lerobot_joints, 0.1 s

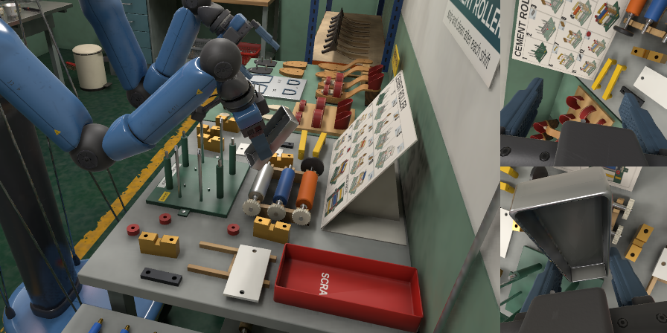R joints -14 29 104 15 -111 -7, 596 -32 1036, 29 32 -90, 51 -85 -14, 57. L joints 5 12 143 4 -103 -82, 534 240 1131, 78 0 -62, -61 -18 -77, 94. Torso joints 684. Base. Camera 745 -787 1467, -18 82 -54, 97 24 3
{"right_j1.pos": -13.9, "right_j2.pos": 28.7, "right_j3.pos": 104.4, "right_j4.pos": 15.1, "right_j5.pos": -110.5, "right_j6.pos": -6.9, "right_grip.pos": 61, "left_j1.pos": 4.9, "left_j2.pos": 11.7, "left_j3.pos": 142.7, "left_j4.pos": 3.8, "left_j5.pos": -102.9, "left_j6.pos": -82.1, "left_grip.pos": 100, "t1.pos": 684.1, "forward.pos": 0.0, "left.pos": 0.0, "turn_left.pos": 0.0}

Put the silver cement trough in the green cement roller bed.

{"right_j1.pos": -15.5, "right_j2.pos": 25.8, "right_j3.pos": 109.1, "right_j4.pos": 17.8, "right_j5.pos": -111.8, "right_j6.pos": 14.0, "right_grip.pos": 47, "left_j1.pos": 4.8, "left_j2.pos": 11.7, "left_j3.pos": 142.7, "left_j4.pos": 3.8, "left_j5.pos": -103.0, "left_j6.pos": -82.1, "left_grip.pos": 100, "t1.pos": 684.1, "forward.pos": 0.1, "left.pos": 0.0, "turn_left.pos": 0.0}
